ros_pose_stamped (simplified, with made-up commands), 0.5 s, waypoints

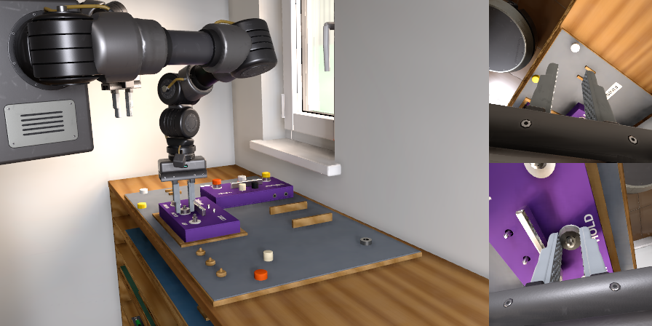R 400 -33 63, -1 0 -100, -93 37 1, 22. L 450 375 263, 0 0 -100, 99 14 0, 30. Base. Camera -218 -1070 420, 60 77 -21, 78 -62 -4
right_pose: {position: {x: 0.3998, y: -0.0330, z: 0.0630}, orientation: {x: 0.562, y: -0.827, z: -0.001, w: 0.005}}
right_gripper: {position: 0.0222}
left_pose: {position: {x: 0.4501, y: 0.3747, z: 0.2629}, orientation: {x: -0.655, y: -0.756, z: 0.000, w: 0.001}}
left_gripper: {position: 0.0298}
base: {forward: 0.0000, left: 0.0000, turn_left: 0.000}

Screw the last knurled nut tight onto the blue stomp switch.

right_pose: {position: {x: 0.4001, y: -0.0327, z: 0.0668}, orientation: {x: 0.559, y: -0.829, z: -0.002, w: 0.005}}
right_gripper: {position: 0.0372}
left_pose: {position: {x: 0.4502, y: 0.3747, z: 0.2629}, orientation: {x: -0.655, y: -0.756, z: 0.000, w: 0.001}}
base: {forward: -0.0001, left: 0.0000, turn_left: -0.001}
